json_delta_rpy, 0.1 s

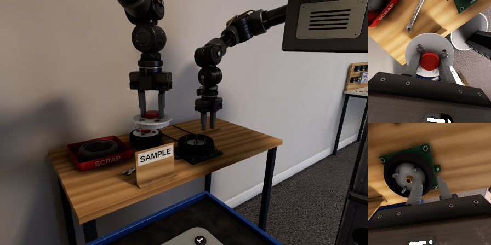R 448 -24 941, 0 0 -100, -26 -96 0, 36. L 438 303 1068, 0 -1 -100, -89 -45 0, 44. Base. Camera -46 770 1255, 59 -75 -30, -79 -62 1

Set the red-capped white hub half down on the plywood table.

{"right": {"position": {"x": 0.0, "y": 0.4, "z": 5.5}}, "left": {"position": {"x": 2.7, "y": 3.3, "z": -0.1}, "grip": 0.31}}
